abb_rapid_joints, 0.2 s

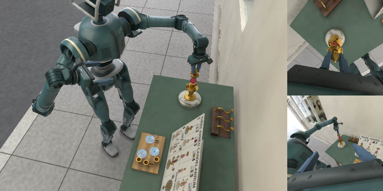R joints 54 62 -1 105 -48 90 -21, 369 -258 566, 17 91 -37, 98 -21 -6, 110. L joints 81 51 -72 88 -96 100 12, 509 303 275, 0 -1 -100, -40 -91 1, 25. Torso joints 484. Base. Camera 1006 -660 1254, -46 47 -76, 73 69 -2
T_ROB_R: MoveAbsJ [53.7,62.4,-0.9,105.3,-47.9,90.3,-21.5], vmax, fine, tool0;
T_ROB_R: g_MoveTo 110.0;
T_ROB_L: MoveAbsJ [80.7,51.3,-72.1,88.4,-95.9,100.2,11.8], vmax, fine, tool0;
T_ROB_L: g_MoveTo 24.9;
Set_torso [484.3];
Set_base [0.0,0.0,0.0];

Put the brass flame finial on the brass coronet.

T_ROB_R: MoveAbsJ [53.6,62.4,-0.7,105.2,-47.8,90.4,-21.6], vmax, fine, tool0;
T_ROB_L: MoveAbsJ [81.0,51.6,-72.4,88.8,-95.9,99.7,-14.4], vmax, fine, tool0;
T_ROB_L: g_MoveTo 16.4;
Set_base [-0.1,-0.2,0.0];
